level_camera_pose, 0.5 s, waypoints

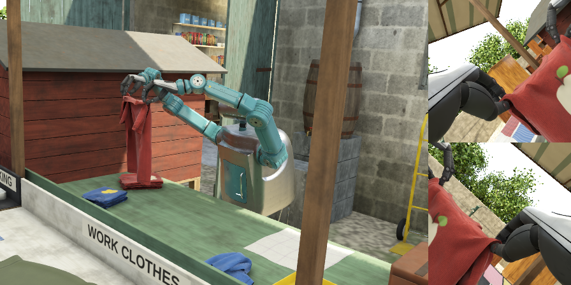R -388 218 1986, -32 77 -56, -38 -64 -66, 0, tips 15 42 123, 17 57 126, 3 52 124. L -263 217 1787, -64 77 -5, 76 64 5, 0, tips 17 -42 122, 22 -57 125, 5 -56 124. Base. Camera 718, 1 20 98, 100 -6 0
R403554746468577444462436434000t500500500i500500500m500500500 L434554697436577495576564505000t500500500i500500500m500500500 B500500500

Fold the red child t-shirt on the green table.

Rt503522489i503480492m501495498 L435554696436577495576564505000t501479490i498517493m500505498 B522605609
